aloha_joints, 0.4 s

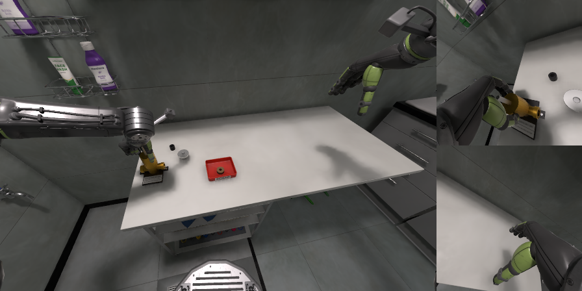R joints 101 66 -59 99 -99 98 -151, 474 -365 307, 0 0 -100, 100 0 0, 96, tips 15 -12 123, 21 106 124, 4 106 125, -13 107 122, -28 104 102. L joints 120 43 -125 116 71 -88 122, 474 256 95, 0 1 -100, -62 -78 -1, 42, tips 15 -17 124, 24 -75 126, 6 -74 125, -10 -40 60, -21 -39 54. Torso joints 305. Camera 104 -3 494, 72 -1 -69, -2 -100 0
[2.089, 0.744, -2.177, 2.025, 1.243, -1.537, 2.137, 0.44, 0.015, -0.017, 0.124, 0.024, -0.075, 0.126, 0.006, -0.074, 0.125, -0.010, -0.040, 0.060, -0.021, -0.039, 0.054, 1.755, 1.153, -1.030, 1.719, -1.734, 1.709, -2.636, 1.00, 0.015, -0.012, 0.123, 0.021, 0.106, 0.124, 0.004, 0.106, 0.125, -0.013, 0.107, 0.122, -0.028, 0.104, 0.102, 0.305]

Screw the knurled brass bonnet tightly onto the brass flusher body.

[2.133, 1.055, -2.198, 2.127, 1.102, -1.052, 1.256, 0.29, 0.016, -0.024, 0.123, 0.024, -0.071, 0.124, 0.006, -0.071, 0.124, -0.010, -0.041, 0.059, -0.021, -0.040, 0.053, 1.755, 1.154, -1.030, 1.719, -1.734, 1.710, -2.637, 1.00, 0.015, -0.012, 0.123, 0.021, 0.106, 0.124, 0.004, 0.106, 0.125, -0.013, 0.107, 0.122, -0.028, 0.104, 0.102, 0.304]
